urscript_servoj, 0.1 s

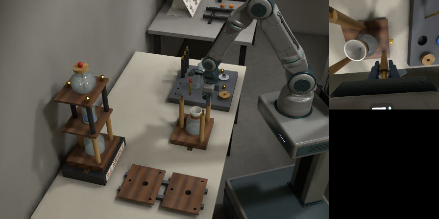R joints 22 27 -11 130 12 23 -11, 386 -196 122, 1 -1 -100, -51 -86 0, 26. Torso joints 532. Base. Camera 944 1205 1325, -18 -75 -64, -97 25 -2
servoj([0.3793, 0.4730, -0.1840, 2.2665, 0.2060, 0.4095, -0.1976])
rq_move(194)
set_torso([0.532])
set_base([0.000, 0.000, 0.0000])

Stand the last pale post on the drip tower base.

servoj([0.3783, 0.4733, -0.1847, 2.2662, 0.2056, 0.4096, -0.1967])
rq_move(161)
set_base([0.000, 0.000, -0.0002])
